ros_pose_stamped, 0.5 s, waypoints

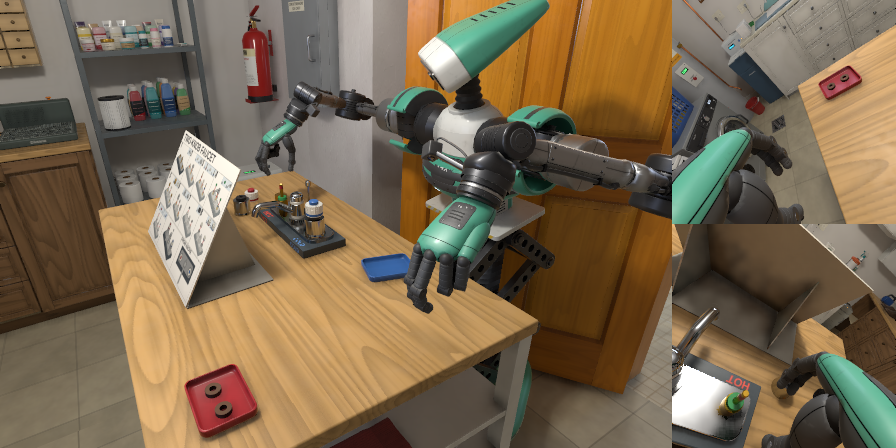R 472 -317 138, 1 1 -100, 99 -15 1, 53, tips 15 13 125, 24 81 125, 6 81 125, -10 40 66, -22 39 60. L 545 429 170, 0 0 -100, -98 -21 0, 40, tips 14 -19 124, 24 -74 125, 7 -74 125, -10 -40 66, -21 -39 59. Base. Camera 903 801 519, -43 -79 -43, -87 49 -3
right_pose: {position: {x: 0.4717, y: -0.3173, z: 0.1379}, orientation: {x: -0.759, y: -0.651, z: -0.006, w: 0.001}}
right_gripper: {position: 0.0531}
right_thumb: {thumb_x: 0.0146, thumb_y: 0.0127, thumb_z: 0.1248}
right_index: {index_x: 0.0240, index_y: 0.0805, index_z: 0.1255}
right_middle: {middle_x: 0.0063, middle_y: 0.0811, middle_z: 0.1254}
right_ring: {ring_x: -0.0098, ring_y: 0.0400, ring_z: 0.0658}
right_little: {little_x: -0.0218, little_y: 0.0392, little_z: 0.0596}
left_pose: {position: {x: 0.5451, y: 0.4287, z: 0.1705}, orientation: {x: 0.778, y: -0.629, z: 0.003, w: 0.001}}
left_gripper: {position: 0.0402}
left_thumb: {thumb_x: 0.0145, thumb_y: -0.0192, thumb_z: 0.1243}
left_index: {index_x: 0.0236, index_y: -0.0744, index_z: 0.1250}
left_middle: {middle_x: 0.0067, middle_y: -0.0744, middle_z: 0.1255}
left_ring: {ring_x: -0.0103, ring_y: -0.0405, ring_z: 0.0661}
left_little: {little_x: -0.0211, little_y: -0.0395, little_z: 0.0594}
base: {forward: 0.0000, left: 0.0000, turn_left: 0.000}

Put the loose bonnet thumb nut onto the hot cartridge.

right_pose: {position: {x: 0.4361, y: -0.4134, z: 0.0549}, orientation: {x: -0.833, y: -0.553, z: -0.007, w: 0.003}}
right_gripper: {position: 0.0538}
right_thumb: {thumb_x: 0.0147, thumb_y: 0.0122, thumb_z: 0.1248}
right_index: {index_x: 0.0239, index_y: 0.0809, index_z: 0.1255}
right_middle: {middle_x: 0.0062, middle_y: 0.0813, middle_z: 0.1253}
right_ring: {ring_x: -0.0098, ring_y: 0.0400, ring_z: 0.0653}
right_little: {little_x: -0.0210, little_y: 0.0393, little_z: 0.0590}
left_pose: {position: {x: 0.5449, y: 0.4284, z: 0.1709}, orientation: {x: 0.777, y: -0.629, z: 0.002, w: 0.000}}
left_thumb: {thumb_x: 0.0146, thumb_y: -0.0190, thumb_z: 0.1244}
left_index: {index_x: 0.0235, index_y: -0.0745, index_z: 0.1250}
left_middle: {middle_x: 0.0067, middle_y: -0.0744, middle_z: 0.1254}
left_ring: {ring_x: -0.0104, ring_y: -0.0407, ring_z: 0.0653}
left_little: {little_x: -0.0215, little_y: -0.0396, little_z: 0.0589}
base: {forward: -0.0002, left: 0.0001, turn_left: 0.000}
